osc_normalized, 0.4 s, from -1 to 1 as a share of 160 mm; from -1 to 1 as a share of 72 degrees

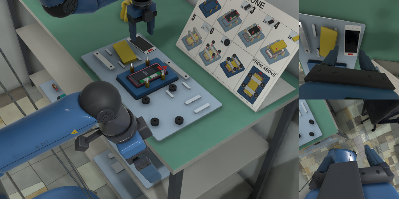R 369 -149 1025, 36 9 -93, 28 -96 2, 94. L 416 496 891, 0 0 -100, 89 46 0, 63. Base. Camera 324 -647 1723, 8 69 -72, 100 -10 1

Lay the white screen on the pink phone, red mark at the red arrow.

[0.000, 0.000, 0.000, 0.000, 0.000, 0.000, -1.00, -0.003, 0.081, -0.069, -0.002, 0.003, 0.084, -0.35, 0.000, 0.000, 0.000]
